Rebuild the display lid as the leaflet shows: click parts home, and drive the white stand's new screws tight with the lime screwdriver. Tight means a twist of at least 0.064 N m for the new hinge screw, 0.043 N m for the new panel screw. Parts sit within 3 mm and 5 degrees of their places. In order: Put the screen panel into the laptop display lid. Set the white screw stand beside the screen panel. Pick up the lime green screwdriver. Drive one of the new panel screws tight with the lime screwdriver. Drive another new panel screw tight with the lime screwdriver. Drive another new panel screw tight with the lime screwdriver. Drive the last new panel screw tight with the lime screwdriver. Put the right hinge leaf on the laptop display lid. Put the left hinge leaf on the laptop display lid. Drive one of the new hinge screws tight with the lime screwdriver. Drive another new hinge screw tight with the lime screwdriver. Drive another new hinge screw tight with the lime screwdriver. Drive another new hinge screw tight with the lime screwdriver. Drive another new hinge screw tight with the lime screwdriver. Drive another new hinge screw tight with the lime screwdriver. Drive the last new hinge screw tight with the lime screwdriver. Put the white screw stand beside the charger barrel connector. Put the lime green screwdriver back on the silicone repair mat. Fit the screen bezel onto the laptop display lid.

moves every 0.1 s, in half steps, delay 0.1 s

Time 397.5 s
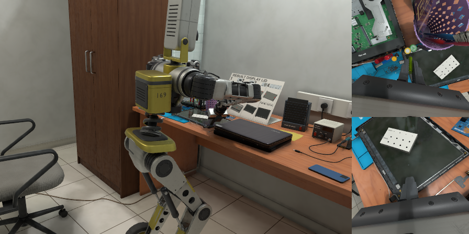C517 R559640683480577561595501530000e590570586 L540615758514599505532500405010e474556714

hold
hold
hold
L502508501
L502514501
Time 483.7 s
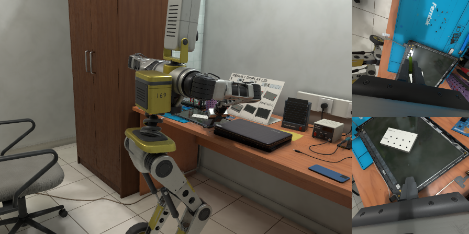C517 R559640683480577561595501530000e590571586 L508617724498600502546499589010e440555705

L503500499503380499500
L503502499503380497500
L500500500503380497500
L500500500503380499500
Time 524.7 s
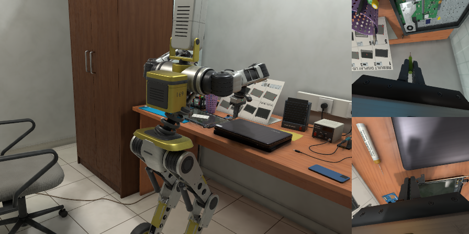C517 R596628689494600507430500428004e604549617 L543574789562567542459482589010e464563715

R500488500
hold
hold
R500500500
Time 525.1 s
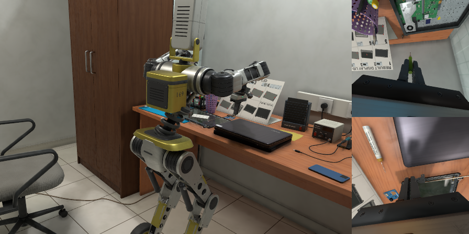C517 R596625689493600507430500428004e605549617 L543574789562567542459482589010e464563715

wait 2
R500488500
R498476499500496500500
R491466497501484498500
R482464491501466496500
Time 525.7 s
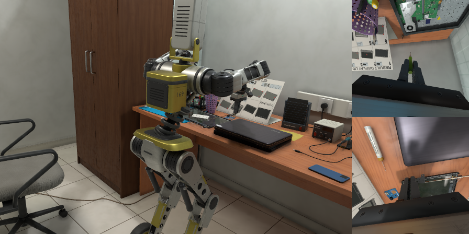C517 R596622689493600506432500426004e605546616 L543574789562567542459482589010e464563715

R467468486504442495500
R456476482504420495500
R446486478504402495500
R441496476505392493500
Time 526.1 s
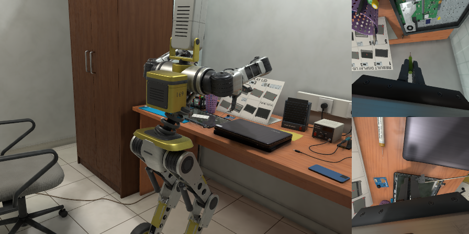C517 R588616686494600506475504403004e606543614 L543574789562567542459482589010e464563715

R439500474505390493500
R439500476505390493500e497496501
R439500476504390495500e494496506
R439498476502388494500
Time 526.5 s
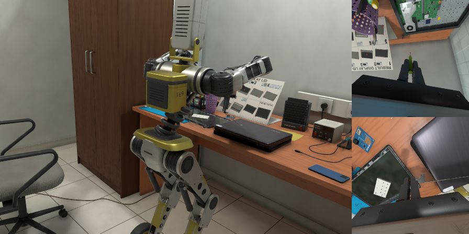C517 R575616681495600505554507416004e605542614 L543574789562567542459482589010e464563715

R439500474502388494500
R439502474504388495500
R439500476503390497500
R439500476501390496500
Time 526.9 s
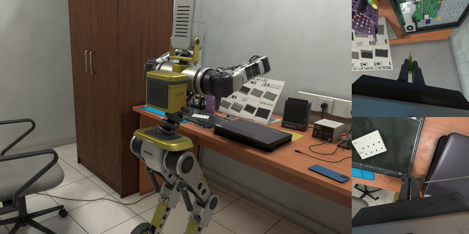C517 R561616675496600503599504485004e604543617 L543574789562567542459482589010e464563715

R443508475501394496500
R448516479503404497500
R459536483501424498500
R471556487500446500500
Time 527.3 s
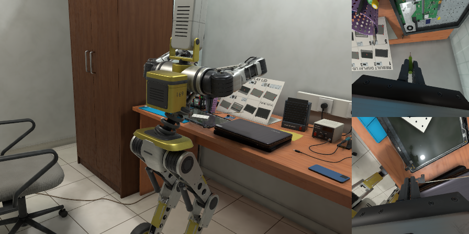C517 R550618670497600502583501556004e600546621 L543574789562567542459482589010e464563715

R483568494500472500500e488530515
R494566498500490500500
R500548500
R500528500502500501500
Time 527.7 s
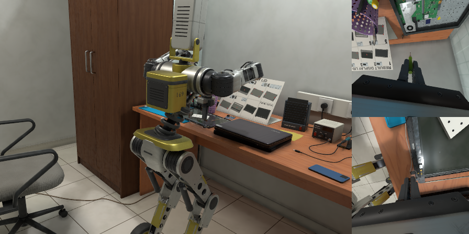C517 R546632669497600501570502571004e598553623 L543575789562567542459482589010e464563715

R500512500
R500504500
hold
hold
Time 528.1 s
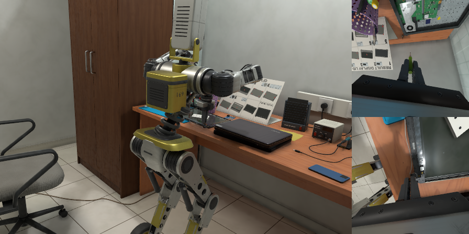C517 R547635669497600502570501571004e599554623 L543574789562567542459482589010e464563715

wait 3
R500504500501500498500
R502508501
R499514502501502498500
R499518502
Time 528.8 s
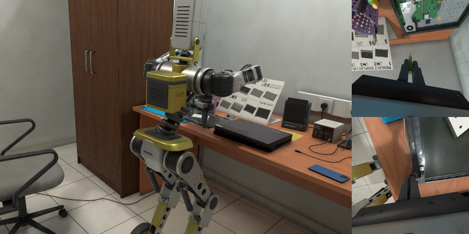C517 R547636669498600502571500570004e598555624 L543574789562567542459482589010e464563715

R500514500
R502508501
hold
R500502500
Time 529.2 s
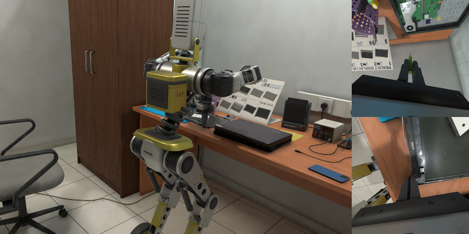C517 R547638669499600502571499570004e598555624 L543574789562567542459482589010e464563715

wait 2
R500502500
R500506500
R500508500
R501508498
R500506500
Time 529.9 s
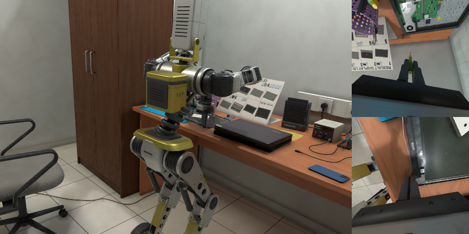C517 R547639669498600502571500571004e597556624 L543574789562567542459482589010e464563715

R500500500500500500500
hold
hold
hold
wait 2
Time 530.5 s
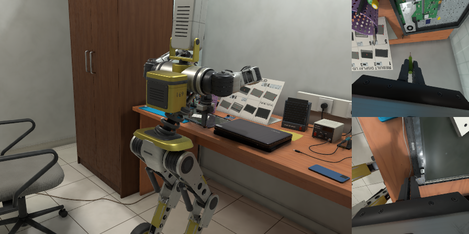C517 R547639669498600502571500571004e597556624 L543575789562567542459482589010e464563715

R500500500500502500522
R501500498
hold
hold
hold
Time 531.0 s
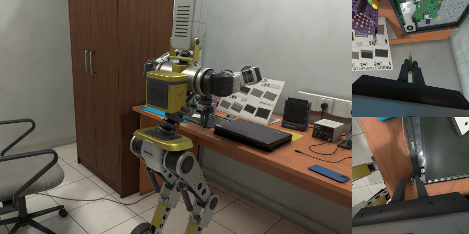C517 R547639669498600502571500570026e598556624 L543574789562567542459482589010e464563715

hold
R500490500
R500476500
R502448501
R501426498498500499500
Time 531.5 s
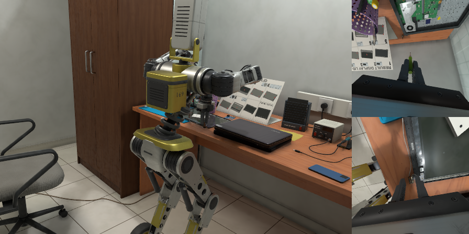C517 R547633669498600502571500570026e598553623 L543574789562567542459482589010e464563715

R501428498
R501448498
R501474498
R500492500
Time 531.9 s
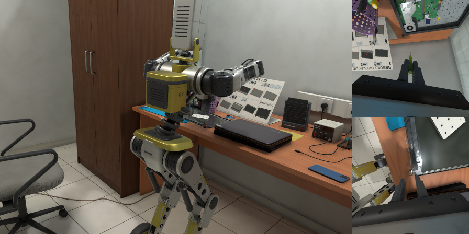C517 R547622669498600502571500570026e599547621 L543574789562567542459482589010e464563715

hold
hold
R500490500500500500526 L495500496499500502500
R503476497 L491502490499500504500
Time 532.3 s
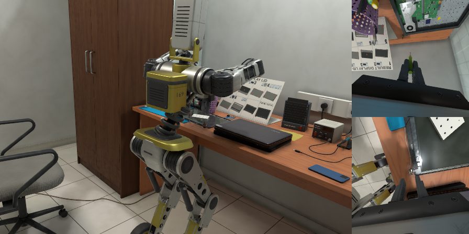C517 R547621669498600502571500570037e599546621 L543575788561567542459482590010e464563715

R515462488500498500500 L481506482495500507500
R530456475499496497500 L473510475493500508500
R553454460498494495500 L465512468491500512500
R571454445498492495500 L459512462490500516500
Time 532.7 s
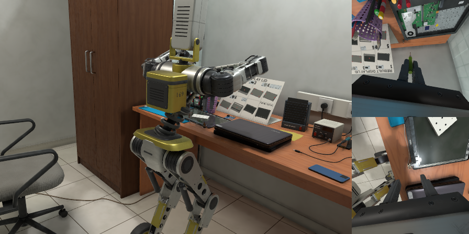C517 R554612664500600501569499572052e605541615 L537576783557573539460483590010e459563714

R587462431496490492500 L456514458488500517500
R594470423496488492500e556474405 L456514456488500517500
R597474420496486492500 L456514458488500515500
R600474419495486492500 L456514458488500515500
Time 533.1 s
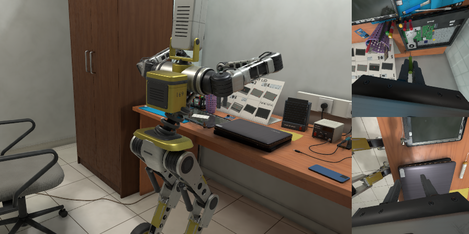C517 R573604648505600500563497578052e617536595 L527579774548582532462486591010e451562713

R601476422495488490500 L456514458488502515500
R601476422495488490500 L456512458489502517500
R599474421495488492500e516498385 L454512458489500517500
R600474419493488491500 L454512458488500517500
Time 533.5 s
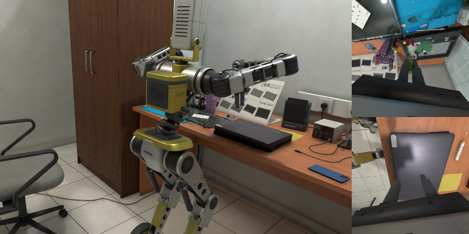C517 R595599631512599498555495583052e623535570 L518582765537589526464489592010e444562710

R599474421493488491500 L454514458488500515500
R601474422493488491500 L456514458490500516500
R601474420495488492500 L456512458489500517500
R601474420495488492500 L456512458488500517500
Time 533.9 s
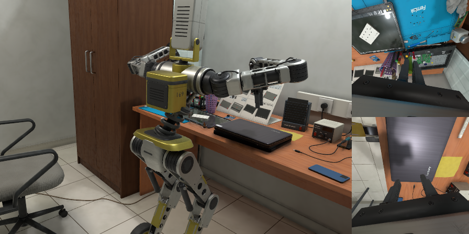C517 R616593614518598496547495588052e622540546 L508585756526595518465492593010e438561708

R601474420493488491500 L456512458488500515500
R601472422493488491500 L454512458488500515500
R601472422493488491500 L454510458488500517500
R601474420493488491500 L454510458489500517500
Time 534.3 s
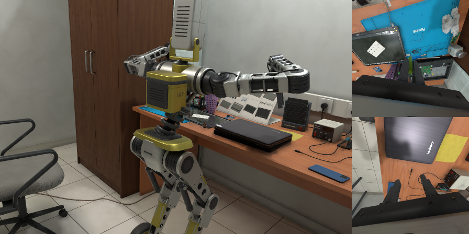C517 R637587597524597494538497592052e617548530 L498587747515598510465496594010e433560705

R601474422493488491500 L456512458490500516500
R598474423493490491500 L455512460488500515500
R588476432493490491500 L460510464489500513500
R572480443494492494500 L469508469491500512500
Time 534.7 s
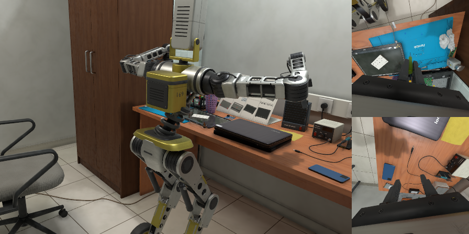C517 R659581579530595491529499596052e614552523 L487590737503600502466499594010e428559701

R551486459495494496500 L478504479495500509500
R532492476 L487502489496500505500
R516496491 L493502495
R505498498499500497500
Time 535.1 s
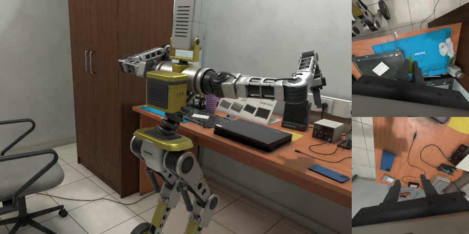C517 R665580575531595491528500596052e613553522 L485591735500600499466500594010e426559700

hold
hold
B498500503
B493500511
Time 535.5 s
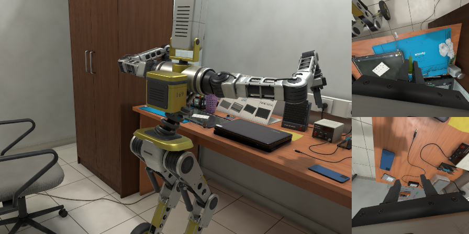C517 R665580575532594490527501596052e613553522 L485591735500600499465501594010e426559700

B486500522
R497500501 B479499534
B472499544
R499500502 L496500499 B466498554
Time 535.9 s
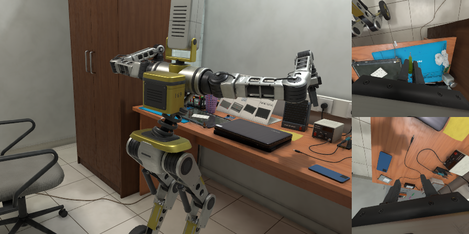C517 R660580584533594493518501598052e614553526 L466591726500600499457501590010e411559686

B460498562
B456497569
B453497573
R500500500 B452497577
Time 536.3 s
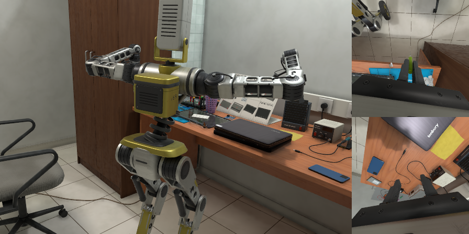C517 R645580604534594501495501600052e614553535 L423591697500600500437501578010e382558650

B451497578
B452496577
R500500500 L501498498 B453496575
B455497571
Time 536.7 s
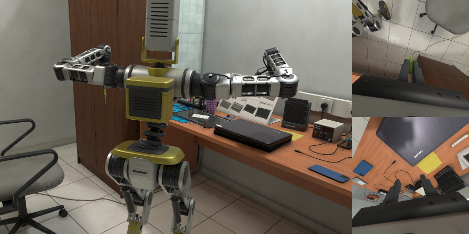C517 R629580618533594508475501597052e612552546 L393591663500600500423501563010e360558603

B459498565
B464498557
L501500503 B470498548
R503502499 B476499538
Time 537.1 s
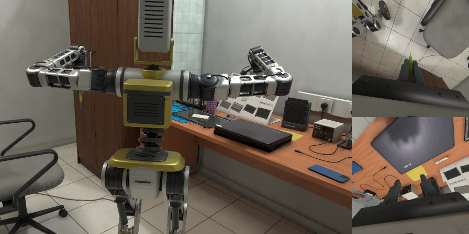C517 R613580627531594513458501591052e609552553 L372591630501600500413501549010e351558565

R503500499 L501500503 B483500528
B490500516
R503500499 L502500505 B498500506
B506500502
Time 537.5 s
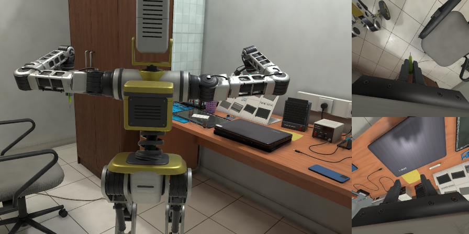C517 R608579629530594515453501588052e608553555 L367590619500600500410501544010e349558554

R501502503 B515500503
B523500506
B531500508
B539501511
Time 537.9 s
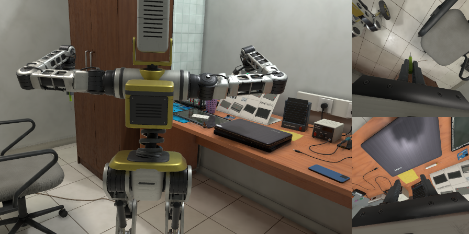C517 R606580640530594516452500588052e607553566 L366590627500600500409500542010e349559561

B546501513
B552501514
B557500515
B562501517
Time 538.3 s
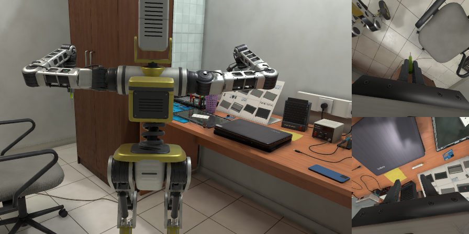C517 R601580668529594517448500586052e605553594 L361590644500600500408500539010e347559578

B566501518
B568501519
R500500500 B570501519
R500500500 L501500498 B571502519
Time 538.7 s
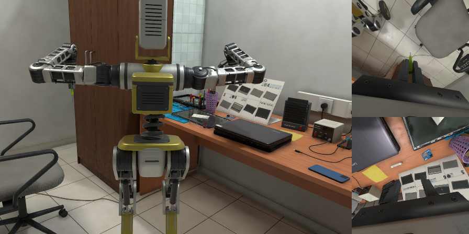C517 R592580704528594519443501583052e600553630 L354590667500600500406500533010e343559600

B571502519
B569501519
R501500498 B566501519
B563501518
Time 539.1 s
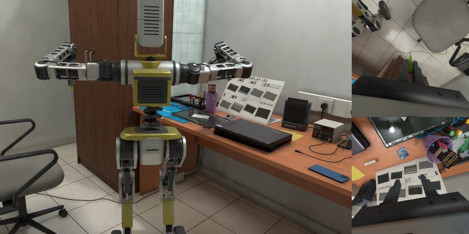C517 R581580740527594520439501579052e593553667 L345591690500600500404501528010e339559622

B559501516
B553500514
B547500513
B541501511
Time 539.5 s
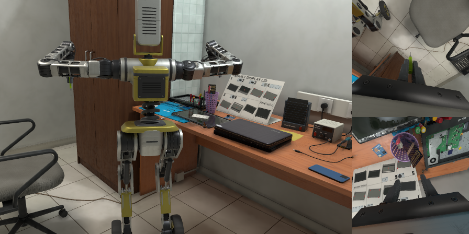C517 R571580768526594521435501576052e586553696 L338591707500600500403501523010e334559639

B533501509
B525500507
B517500505
B509500502
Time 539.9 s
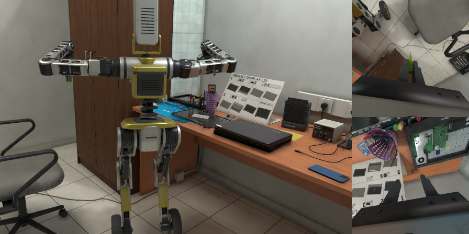C517 R565580782526594522434501575052e582553710 L334591716500600500402501521010e331559647

hold
hold
hold
hold
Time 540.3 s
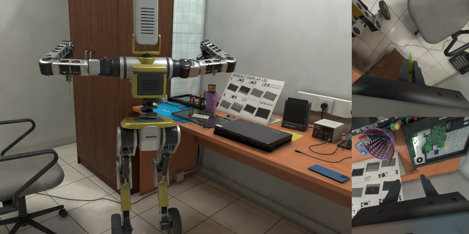C517 R565580782526594522434501575052e582553710 L333591716500600500402500521010e331559648

R501502503
R510508508
R519518518
R536532535
R551546546
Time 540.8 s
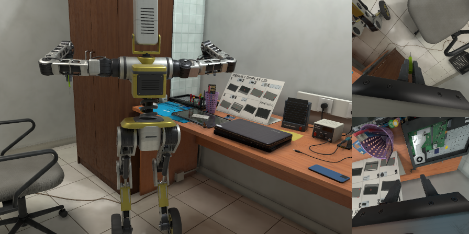C517 R568582785526594522434501575052e582553711 L333591716500600500402501521010e331559648

R559554555
R562556559
R564556559502498501500
R564556557
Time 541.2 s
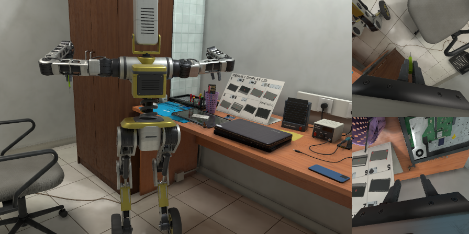C517 R580594797525594521434501575052e579553716 L333591716500600500402501521010e331559648

R561558554
R552562549503500499500
R536568536
R522572523
